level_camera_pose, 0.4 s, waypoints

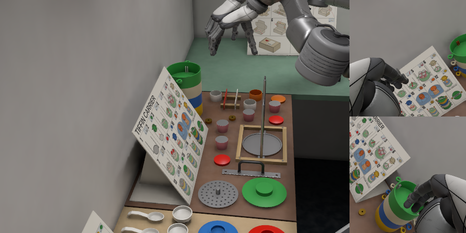R 143 651 1573, 2 100 0, -95 1 -31, 63, tips 13 14 134, 25 92 136, 6 94 135, -11 93 131. L 143 554 1255, 0 100 0, 98 0 -20, 104, tips 9 10 133, 25 -112 135, 6 -113 135, -11 -113 131. Base. Camera 950, -4 53 85, 100 7 0
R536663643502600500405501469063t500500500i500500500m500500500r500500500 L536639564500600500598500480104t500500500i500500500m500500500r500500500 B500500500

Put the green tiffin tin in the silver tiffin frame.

R514671639500600499407500463064t499497500i500499500m500497500r500499500 L536638564500600500598500480104
